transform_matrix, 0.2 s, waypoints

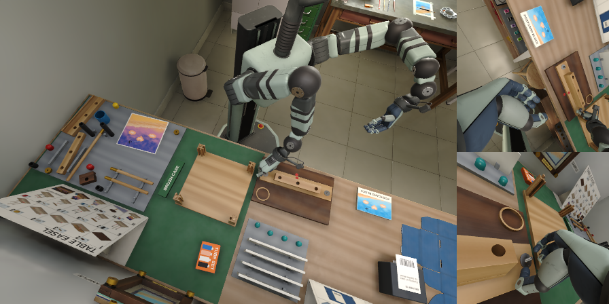R 366 -247 34, 5 -3 -100, -11 -99 3, 21, tips 13 15 91, 14 62 92, 5 36 62, -8 34 55. L 474 141 244, -32 -91 -27, -39 -14 91, 20, tips 12 -23 105, 18 -55 105, 3 -55 105, -10 -56 102. Base. Camera 526 -590 962, -33 26 -91, 55 83 3
right matrix: 0.993 -0.107 0.045 0.366 -0.106 -0.994 -0.031 -0.247 0.048 0.026 -0.998 0.034; gripper: 0.021; thumb: 0.013 0.015 0.091; index: 0.014 0.062 0.092; middle: 0.005 0.036 0.062; ring: -0.008 0.034 0.055
left matrix: 0.865 -0.390 -0.316 0.474 -0.395 -0.139 -0.908 0.141 0.310 0.910 -0.274 0.244; gripper: 0.020; thumb: 0.012 -0.023 0.105; index: 0.018 -0.055 0.105; middle: 0.003 -0.055 0.105; ring: -0.010 -0.056 0.102
base: 0.000 0.000 0.000

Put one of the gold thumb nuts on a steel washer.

right matrix: 0.993 -0.108 0.044 0.364 -0.106 -0.994 -0.032 -0.246 0.047 0.027 -0.999 0.078; gripper: 0.019; thumb: 0.014 0.017 0.090; index: 0.014 0.061 0.091; middle: 0.005 0.037 0.061
left matrix: 0.865 -0.390 -0.316 0.474 -0.395 -0.140 -0.908 0.141 0.310 0.910 -0.275 0.244; gripper: 0.019; index: 0.018 -0.056 0.105
